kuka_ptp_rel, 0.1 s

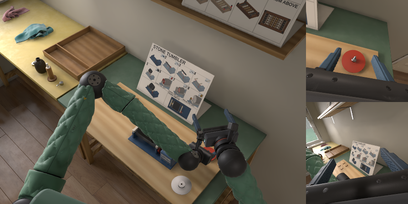R joints 57 33 -14 134 -123 75 24, 660 -144 446, 75 66 -7, 66 -75 2, 110. L joints 110 15 -115 115 -140 73 110, 762 -138 93, 82 -12 -56, -14 -99 0, 75. Torso joints 465. Base. Camera -13 -311 1248, 57 35 -74, 52 -86 0

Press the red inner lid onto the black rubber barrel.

L: PTP_REL {A1 0.00, A2 -0.10, A3 -0.02, A4 -0.08, A5 0.04, A6 0.05, A7 -0.09}
